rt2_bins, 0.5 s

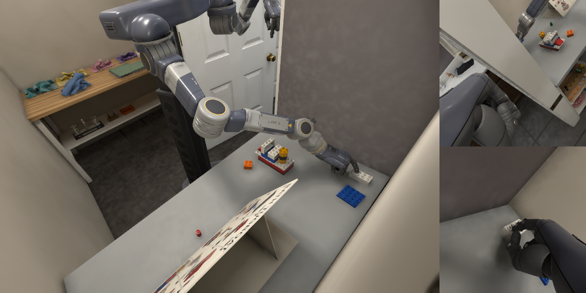R 692 -96 15, 18 3 -98, 97 14 19, 0, tips 33 78 95, 28 111 121, 5 41 64, -10 38 58, -22 38 55. L 282 302 349, 1 0 -100, -77 64 0, 0, tips 21 -44 80, 17 -48 125, 6 -43 75, -10 -41 66, -23 -38 59. Base. Camera 649 -700 651, -45 58 -67, 85 51 -13

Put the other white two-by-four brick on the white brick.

0 78 117 128 128 128 128 255 128 128 128 128 127 129 128 128 128 128 128 128 128 128 128 128 128 128 128 128 128 255 128 128 128 128 128 128 128 128 128 128 128 128 128 128 128 128 128 128
